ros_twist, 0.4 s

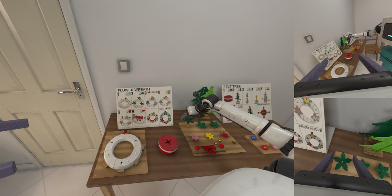R 435 -629 870, 47 -24 -85, -45 -89 0, 81. L 437 97 1164, 3 -96 -28, -100 -2 -3, 128. Base. Head -36 30. Camera 143 -53 1365, 70 -51 -50, -59 -81 0

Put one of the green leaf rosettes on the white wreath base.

right_twist: {linear: {x: 0.045, y: 0.215, z: 0.032}, angular: {x: 0.00, y: 0.00, z: 0.32}}
right_gripper: {position: 0.078}
left_twist: {linear: {x: 0.000, y: 0.000, z: 0.000}, angular: {x: 0.00, y: 0.00, z: 0.00}}
left_gripper: {position: 0.128}
cmd_vel: {linear: {x: 0.000, y: 0.000}, angular: {z: 0.000}}
head: {pan: 0.00, tilt: 0.00}
